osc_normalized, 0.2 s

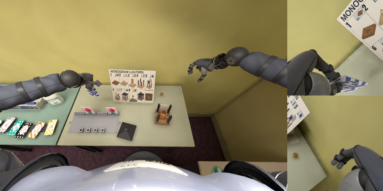R 575 -280 291, 0 0 -100, 87 50 0, 55, tips 15 12 124, 24 82 126, 7 82 125, -10 40 66, -21 39 59. L 515 340 230, 1 21 -98, -100 0 -1, 0, tips 14 -38 124, 23 -49 125, 6 -52 125, -10 -43 56, -22 -41 51. Base. Camera 120 3 756, 55 2 -84, 4 -100 0

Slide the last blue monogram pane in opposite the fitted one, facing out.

[0.000, 0.000, 0.000, 0.000, 0.000, 0.000, -0.15, 0.000, 0.000, 0.000, 0.000, 0.000, 0.000, 0.000, 0.000, 0.000, 0.000, 0.000, 0.000, 0.000, 0.000, 0.000, 0.089, -0.286, 0.011, 0.002, -0.007, -0.010, 1.00, 0.000, 0.000, 0.000, 0.000, 0.000, 0.000, 0.000, 0.000, 0.000, 0.000, 0.000, 0.000, 0.000, 0.000, 0.000, 0.000, 0.000, 0.000]
